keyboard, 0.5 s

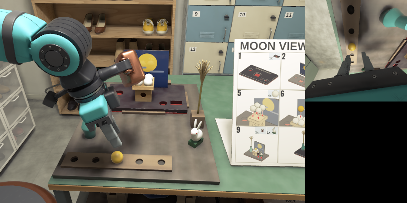R -84 347 411, 31 95 7, -20 0 98, 34. Camera 433, 0 53 85, 100 0 0

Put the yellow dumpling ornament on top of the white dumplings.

> a1 f6 s5 e1
